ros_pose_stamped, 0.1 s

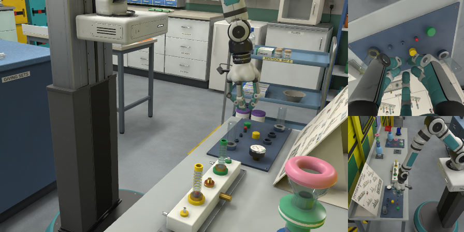R 537 48 122, 20 1 -98, 96 20 20, 23, tips 0 -19 147, 18 -6 147, 11 16 146, -11 16 147, -19 -6 147. Base. Camera 720 -1065 515, -35 86 -38, 92 39 4
pose: {position: {x: 0.5373, y: 0.0478, z: 0.1221}, orientation: {x: 0.629, y: 0.771, z: 0.067, w: 0.073}}
gripper: {position: 0.0227}
thumb: {thumb_x: 0.0000, thumb_y: -0.0194, thumb_z: 0.1466}
index: {index_x: 0.0185, index_y: -0.0061, index_z: 0.1468}
middle: {middle_x: 0.0111, middle_y: 0.0156, middle_z: 0.1465}
ring: {ring_x: -0.0114, ring_y: 0.0158, ring_z: 0.1467}
little: {little_x: -0.0186, little_y: -0.0062, little_z: 0.1471}
base: {forward: 0.0000, left: 0.0000, turn_left: 0.000}

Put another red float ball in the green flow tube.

pose: {position: {x: 0.5377, y: 0.0820, z: 0.1081}, orientation: {x: 0.615, y: 0.788, z: 0.028, w: 0.028}}
gripper: {position: 0.0225}
index: {index_x: 0.0185, index_y: -0.0062, index_z: 0.1468}
middle: {middle_x: 0.0111, middle_y: 0.0157, middle_z: 0.1465}
ring: {ring_x: -0.0114, ring_y: 0.0159, ring_z: 0.1467}
little: {little_x: -0.0187, little_y: -0.0063, little_z: 0.1471}
